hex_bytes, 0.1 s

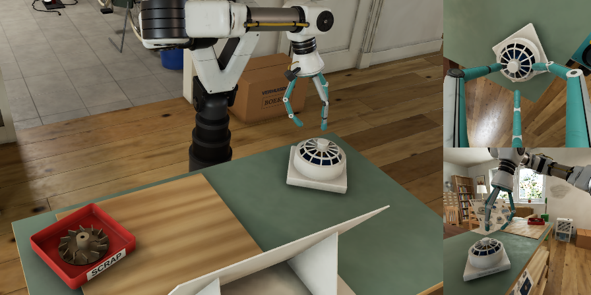R 296 659 1083, 28 95 -11, -32 20 93, 69, tips 0 -41 199, 35 20 199, -36 21 200. Camera 826, 3 58 82, 100 -6 0

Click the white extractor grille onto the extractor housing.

8248317A48A075D7FD99E800800800800800800800800800
